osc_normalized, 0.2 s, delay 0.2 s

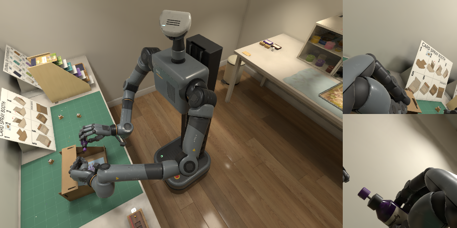R 599 -78 988, 93 -23 -30, 29 -7 95, 27, tips 16 24 123, 25 67 124, 6 67 125, -14 67 121. L 655 26 991, -23 -94 -26, -97 24 -1, 0, tips 14 -41 122, 24 -48 124, 6 -52 125, -13 -52 120. Base. Camera 518 627 1786, -36 -55 -75, -82 57 -2

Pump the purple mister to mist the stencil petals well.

[0.047, -0.156, 0.000, 0.074, 0.105, -0.121, 0.75, 0.000, 0.000, 0.000, 0.000, 0.000, 0.000, 0.000, 0.000, 0.000, 0.000, 0.000, 0.000, -0.009, 0.142, 0.043, 0.143, -0.129, -0.043, 1.00, -0.006, -0.004, -0.004, 0.000, -0.007, -0.001, 0.000, 0.000, 0.000, 0.000, 0.000, 0.000, 0.000, 0.000, 0.000]
